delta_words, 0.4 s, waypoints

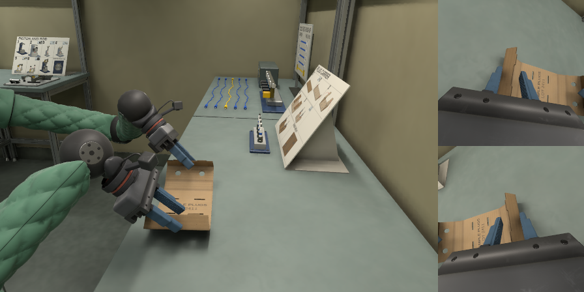R -78 369 532, 71 70 13, -2 20 -98, 37. L -74 367 786, 70 69 -16, -2 -21 -98, 37. Base. Camera 430, 1 38 93, 100 -2 0

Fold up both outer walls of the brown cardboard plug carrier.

R right 1 up 30 away 34 tipaway 8 close 1 L up 29 near 35 tipnear 7 close 1 B500500500
